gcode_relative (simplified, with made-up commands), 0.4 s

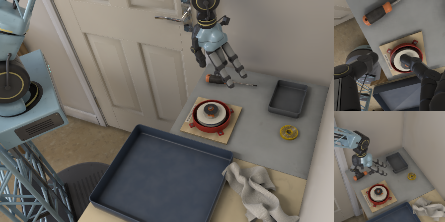R 688 -128 165, 0 -1 -100, 27 -96 1, 45, tips 0 -36 176, 30 125 157, 0 33 178, -30 123 158. Base. Camera 276 -908 936, 19 65 -74, 90 -42 -14

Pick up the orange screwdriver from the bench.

G91 G1 X25.2 Y39.9 Z-8.5 A0.2 B-0.2 C-34.3 S45.3
